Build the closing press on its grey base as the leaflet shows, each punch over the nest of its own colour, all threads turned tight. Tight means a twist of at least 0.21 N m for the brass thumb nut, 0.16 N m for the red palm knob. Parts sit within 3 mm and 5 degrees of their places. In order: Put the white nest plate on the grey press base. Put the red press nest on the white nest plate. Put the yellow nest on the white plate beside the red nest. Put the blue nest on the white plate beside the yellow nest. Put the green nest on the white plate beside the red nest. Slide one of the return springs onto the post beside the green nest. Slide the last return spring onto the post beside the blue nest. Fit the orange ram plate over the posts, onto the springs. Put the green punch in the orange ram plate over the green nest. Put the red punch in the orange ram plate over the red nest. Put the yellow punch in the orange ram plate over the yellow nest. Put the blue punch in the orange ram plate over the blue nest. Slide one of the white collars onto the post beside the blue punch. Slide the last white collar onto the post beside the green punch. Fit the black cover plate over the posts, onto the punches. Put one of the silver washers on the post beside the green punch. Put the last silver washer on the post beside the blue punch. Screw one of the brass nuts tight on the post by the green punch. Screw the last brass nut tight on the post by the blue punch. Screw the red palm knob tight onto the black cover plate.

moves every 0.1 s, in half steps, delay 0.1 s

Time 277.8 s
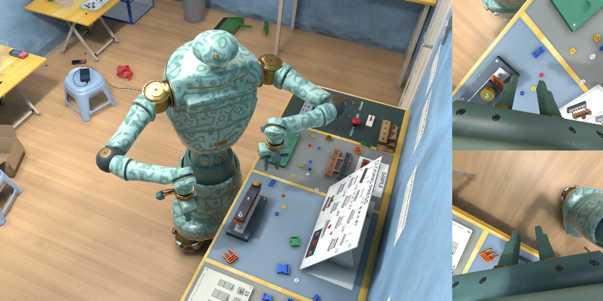C547 R462844491500600500461500592027e394794516 L542835543500600499599500516034e603789584

L528504530500462500500
L529502533500462500500
L529502533500462500500
L530504531500462500500
L528504530500464500500
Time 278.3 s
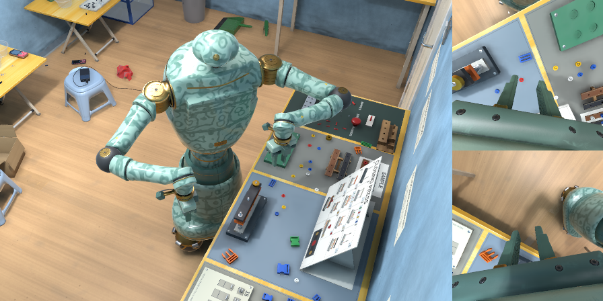C547 R462844491500600500461500592027e394794516 L550836552500600500587500550034e610786595

L528504530502464501500
L529504533503462499500
L529506533501462498500
L529506533500462500500
L530506531500462500500
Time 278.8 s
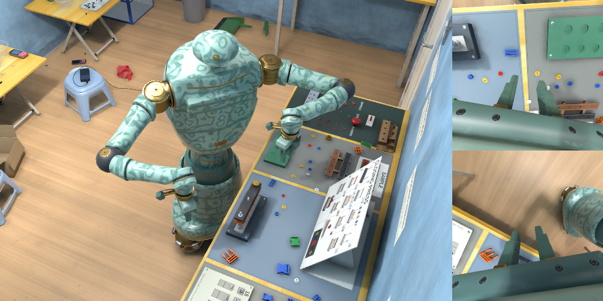C547 R462844491500600500461500592027e394794516 L559838561500600500560500580034e615785607

L528506530500464500500
L528506532500464500500
L528504530500462500503
L530504531502462501500
L530506531503462499500
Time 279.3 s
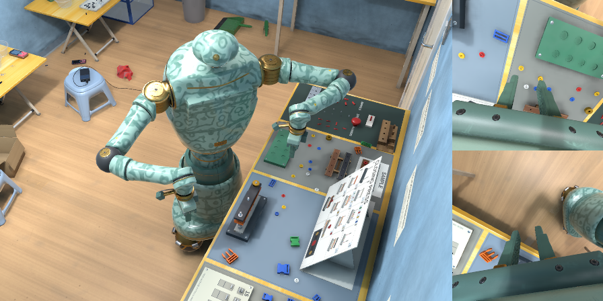C547 R462844491500600500461500592027e394794516 L566839568499600499532501595034e618784621

L528508532501462498500
L528506532500462500500
L530506531500464500500
L530508531500464500500
L528508530500462500500
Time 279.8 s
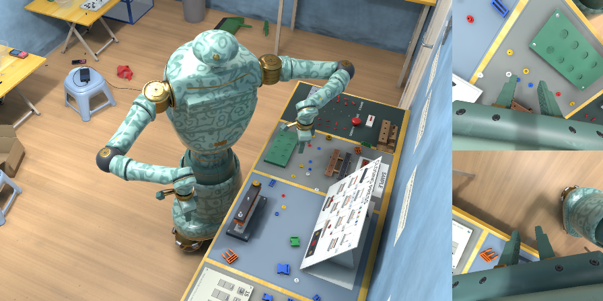C547 R462844491500600500461500592027e394794516 L575841577499600500492500600037e619783636

L528506532500462500500
L528506530500462500500
L530508531501462498500
L530508531501464498500
L530508531500464500500
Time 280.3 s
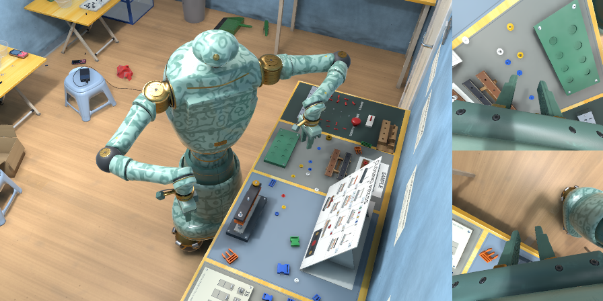C547 R462844491500600500461500592027e394794516 L583844586500600500457500590037e617782650

L529508533500462500500
L528508532500462500500
L528508530500462500500
L530508531500462500500
L528510530500464500500
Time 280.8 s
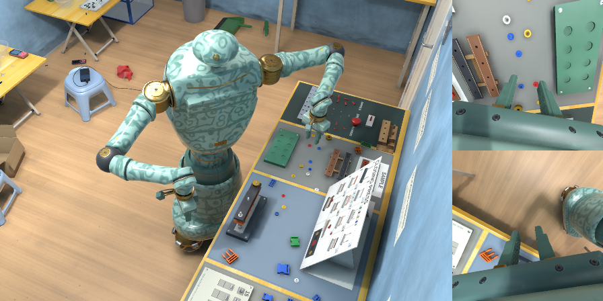C547 R462844491500600500461500592027e394794516 L591846594500600499428500569037e612779663

L528510532502464501500
L530510531502462501500
L530510531501462498500e481498533
L528510532501462498500
L528510530500462500500
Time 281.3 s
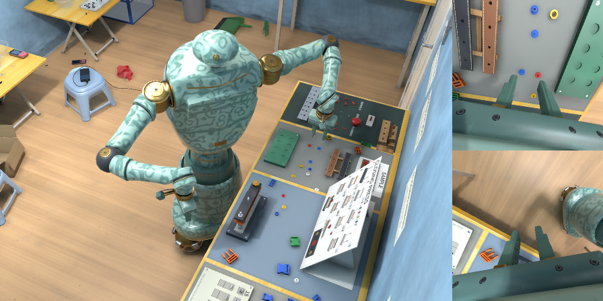C547 R462844491500600500461500592027e394794516 L599849602499600500409499542037e607777673

L528510530500464500500
L528512530500462500500
L529512533500462500500
L529514533500462500500
L528514530501462498500e485500520
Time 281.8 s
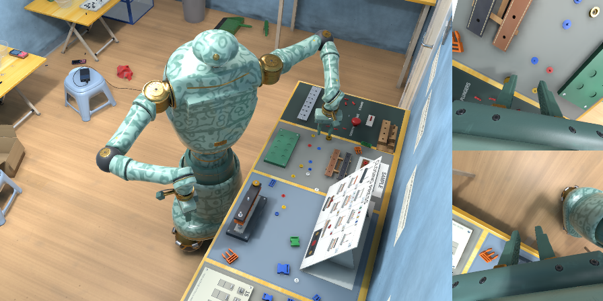C547 R462844491500600500461500592027e394794516 L607852610499600500400499507037e602775680

L528516530501464498500e486504518
L526518529500466500500
L525520528500468500500
L520520520500476500500
L512518512500484500500
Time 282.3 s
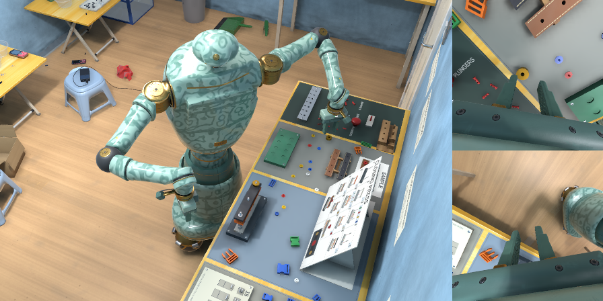C547 R462844491500600500461500592027e394794516 L615858619500600500405500470037e599774684

L504510506
hold
hold
hold
L501512498
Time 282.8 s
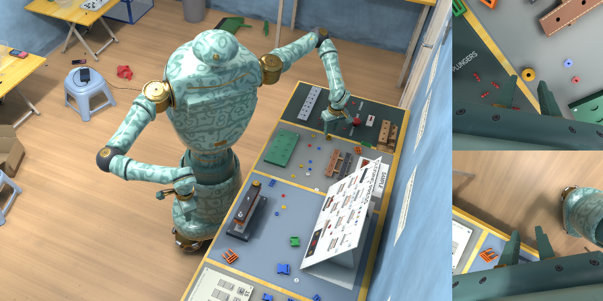C547 R462844491500600500461500592027e394794516 L616860620500600500407500463037e599774684

L500526496
L499532497
L498532499
L500526500
L500520500
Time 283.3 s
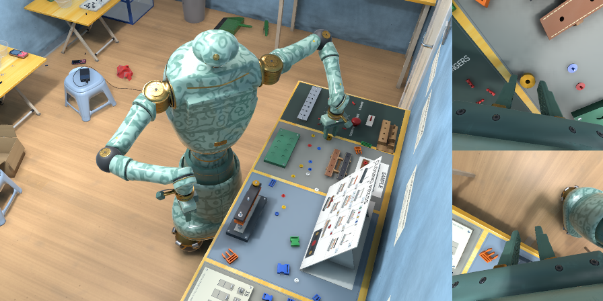C547 R462844491500600500461500592027e394794516 L616867620499600500407499463037e601776681

L499510502e500508500
hold
hold
hold
L500500500500500500463
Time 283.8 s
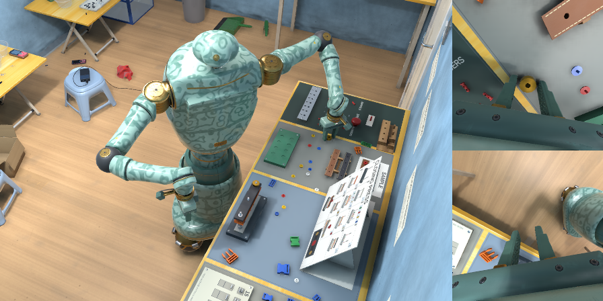C547 R462844491500600500461500592027e394794516 L616870620500600500407500463037e602777680

hold
hold
hold
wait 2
L499476497
L494452493500498500500
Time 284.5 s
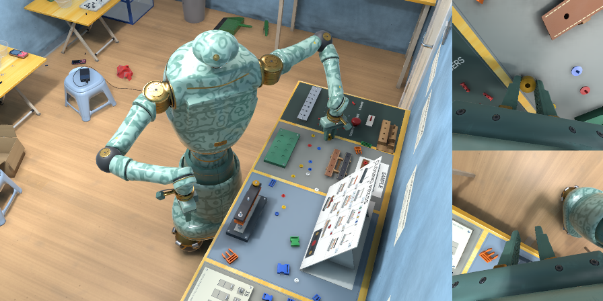C547 R462844491500600500461500592027e394794516 L616869620499600500407499463025e602777680

L478436475500492500500
L461430454500488500500
L449436438500486500500e521504472
L442448429500482500500e534510458
L439456421500480500500e544512439
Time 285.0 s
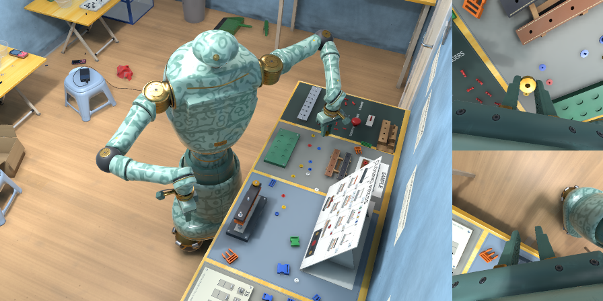C547 R462844491500600500461500592027e394794516 L607852609500600500411500454025e602775679

L435462419499480502500e546518420
L432468417499480502500
L432470416500478500500
L432474416500478500500
L432478417499478502500
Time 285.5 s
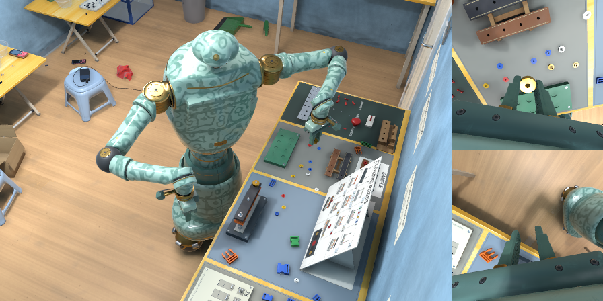C547 R462844491500600500461500592027e394794516 L590843586501600500422501438025e615780656

L433480418499478502500e515512376
L432480416500478500500
L432480416498478499500
L432484417497478501500
L432486417497478501500
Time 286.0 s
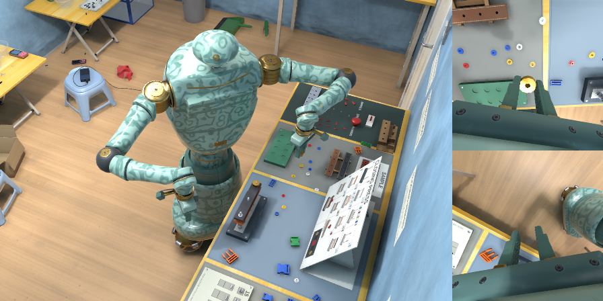C547 R462844491500600500461500592027e394794516 L571837563501600500436501423025e618784621

L432486416499478502500
L432486416499478502500
L430488415497478501500
L432490417497478501500
L432490416497478501500
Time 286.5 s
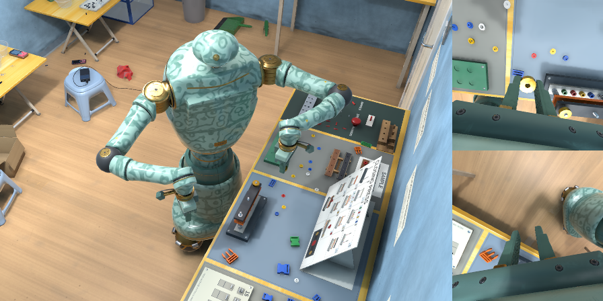C547 R462844491500600500461500592027e394794516 L552834539500600501453501412025e608780590

L433490414497478501500e431494419
L432492416497478501500e426498426
L432494416497480501500e421498432
L433496414497480501500
L433498414497478501500
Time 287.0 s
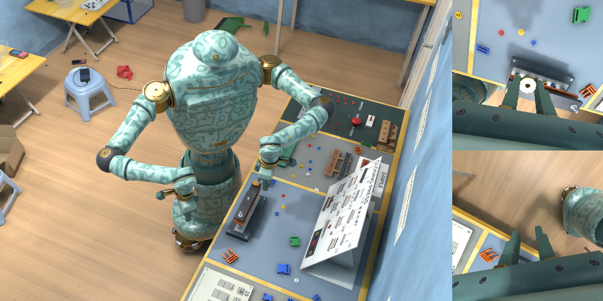C547 R462844491500600500461500592027e394794516 L535832518500600501470501405025e588778568

L432498416497478501500
L437500420497478501500
L444502425497480501500
L459506445497486501500
L474508465497492501500
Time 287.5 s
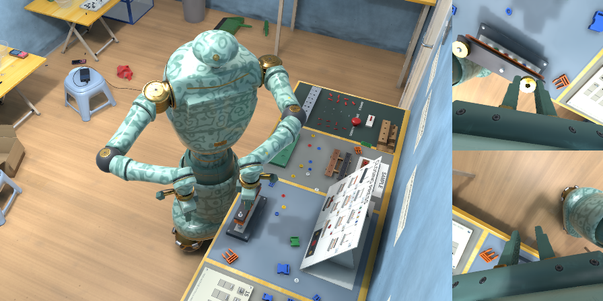C547 R462844491500600500461500592027e394794516 L517832496500600501490501401025e559777555

L490506483
L501502494498498499500
hold
hold
hold
hold
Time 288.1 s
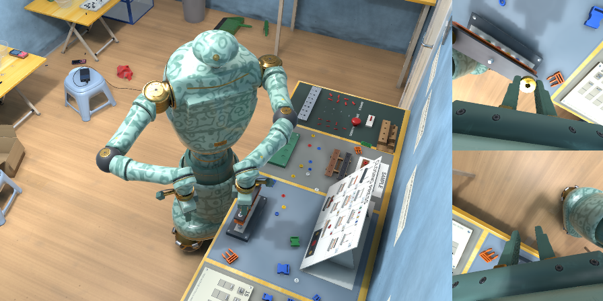C547 R462844491500600500461500592027e394794516 L514833491500600500494500400025e551778553

L499500502
L493502501
L490502502
L490502502
L490504502
L492506503
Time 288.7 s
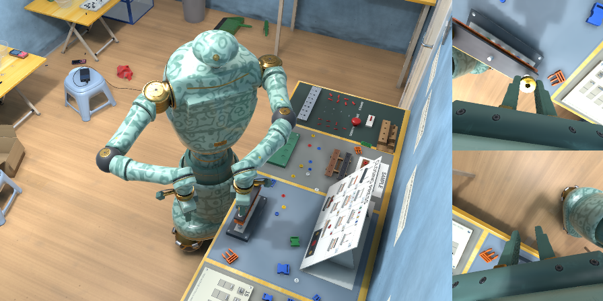C547 R462844491500600500461500592027e394794516 L512834491500600500494500400025e550779553

L495508502
L497508501
L497508501
L499508502
L500510500
